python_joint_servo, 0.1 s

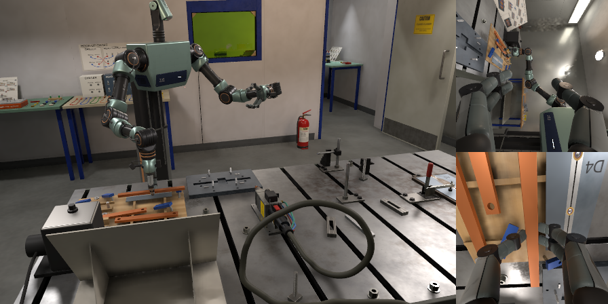R joints 15 35 74 33 -91 -147, 479 -490 77, 0 0 -100, -75 67 0, 14, tips 0 -16 145, 12 15 146, -12 15 146. L joints 30 19 74 107 -99 100, 546 142 371, -6 -100 -4, -7 -4 100, 64, tips 0 41 146, 12 -40 147, -12 -40 147. Torso joints 848. Base. Camera 1552 -1293 707, -59 73 -34, 78 62 -4
right.servo_j([0.262, 0.606, 1.286, 0.579, -1.594, -2.573])
right.gripper.move(0.014)
right.move_thumb(0.000, -0.016, 0.145)
right.move_index(0.012, 0.015, 0.146)
right.move_middle(-0.012, 0.015, 0.146)
left.servo_j([0.522, 0.326, 1.292, 1.862, -1.730, 1.752])
left.gripper.move(0.064)
left.move_thumb(0.000, 0.041, 0.146)
left.move_index(0.012, -0.040, 0.147)
left.move_middle(-0.012, -0.040, 0.147)
torso.move(0.848)
base.move(0.000, 0.000, 0.000)

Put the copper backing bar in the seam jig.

right.servo_j([0.305, 0.496, 1.364, 0.474, -1.696, -2.510])
right.gripper.move(0.000)
right.move_thumb(0.000, 0.008, 0.133)
right.move_index(0.012, -0.002, 0.139)
right.move_middle(-0.012, -0.002, 0.139)
left.servo_j([0.524, 0.326, 1.287, 1.862, -1.731, 1.749])
left.move_thumb(0.000, 0.041, 0.145)
